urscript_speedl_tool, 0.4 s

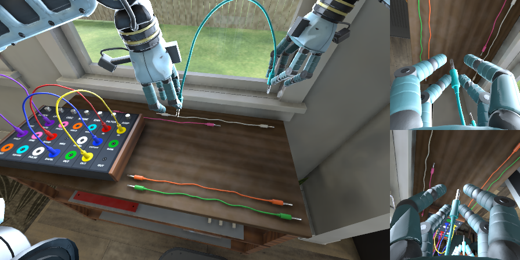R 217 213 376, -26 96 6, 20 11 -97, 23, tips 19 -19 131, 19 19 131, -19 13 134, -19 -12 134. L -57 226 293, 17 97 15, -4 -14 99, 23, tips 19 20 131, 19 -19 131, -19 -12 133, -19 12 134. Base. Camera 537, 0 75 67, 100 0 0

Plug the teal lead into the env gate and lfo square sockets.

speedl(in_tool([-0.025, -0.002, -0.025, 0.04, -0.15, -0.11]), a=5) # right
rq_move(203) # right
set_thumb([0.000, 0.000, 0.000]) # right
set_index([0.000, 0.000, 0.000]) # right
set_middle([0.000, 0.000, 0.000]) # right
set_ring([0.000, 0.000, 0.000]) # right
speedl(in_tool([-0.024, -0.040, -0.044, -0.06, -0.19, -0.11]), a=5) # left
rq_move(202) # left
set_thumb([0.000, 0.000, 0.000]) # left
set_index([0.000, 0.000, 0.000]) # left
set_middle([0.000, 0.000, 0.000]) # left
set_ring([0.000, 0.000, 0.000]) # left
set_base([0.000, 0.000, 0.000])
